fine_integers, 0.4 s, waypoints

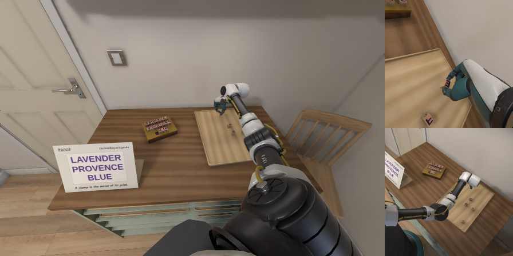R 500 -653 930, 0 -9 -100, 100 -4 1, 9, tips 15 29 124, 16 63 125, 6 43 64, -10 42 57, -22 41 52. Base. Head -40 42. Camera 68 -60 1470, 55 -47 -69, -64 -77 1
49961,-65339,93014,22138,21274,-989,868,1508,2939,12418,1614,6271,12520,635,4342,6439,-1005,4162,5736,-2184,4103,5230,0,0,0,-6981,7404

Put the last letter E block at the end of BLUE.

52637,-56848,94837,22395,20667,-431,0,1623,4567,11926,1791,4631,11954,636,4441,6307,-1003,4267,5620,-2170,4163,5144,-3,-2,-3,-6953,7387
